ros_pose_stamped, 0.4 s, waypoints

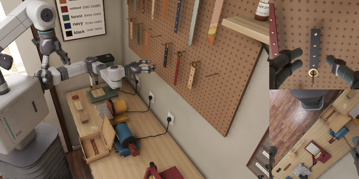R 338 38 776, 0 0 -100, 0 100 0, 126, tips 0 -75 146, 12 74 147, -12 74 147. L 632 504 607, 72 70 0, -70 72 0, 40, tips 0 29 146, 12 -28 147, -12 -28 147. Camera 891 -556 1232, -26 76 -60, 94 33 1
right_pose: {position: {x: 0.3379, y: 0.0379, z: 0.7755}, orientation: {x: 0.001, y: -1.000, z: 0.000, w: 0.001}}
right_gripper: {position: 0.1261}
right_thumb: {thumb_x: 0.0000, thumb_y: -0.0749, thumb_z: 0.1456}
right_index: {index_x: 0.0115, index_y: 0.0736, index_z: 0.1467}
right_middle: {middle_x: -0.0115, middle_y: 0.0736, middle_z: 0.1467}
left_pose: {position: {x: 0.6322, y: 0.5036, z: 0.6065}, orientation: {x: -0.265, y: 0.657, z: 0.266, w: 0.653}}
left_gripper: {position: 0.0399}
left_thumb: {thumb_x: 0.0000, thumb_y: 0.0291, thumb_z: 0.1458}
left_index: {index_x: 0.0115, index_y: -0.0280, index_z: 0.1465}
left_middle: {middle_x: -0.0115, middle_y: -0.0279, middle_z: 0.1467}

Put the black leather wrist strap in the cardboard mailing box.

right_pose: {position: {x: 0.3380, y: 0.0381, z: 0.7754}, orientation: {x: 0.001, y: -1.000, z: 0.000, w: 0.000}}
left_pose: {position: {x: 0.6796, y: 0.5520, z: 0.6417}, orientation: {x: -0.265, y: 0.657, z: 0.265, w: 0.653}}
left_gripper: {position: 0.0385}
left_thumb: {thumb_x: 0.0000, thumb_y: 0.0281, thumb_z: 0.1458}
left_index: {index_x: 0.0115, index_y: -0.0270, index_z: 0.1465}
left_middle: {middle_x: -0.0115, middle_y: -0.0269, middle_z: 0.1467}
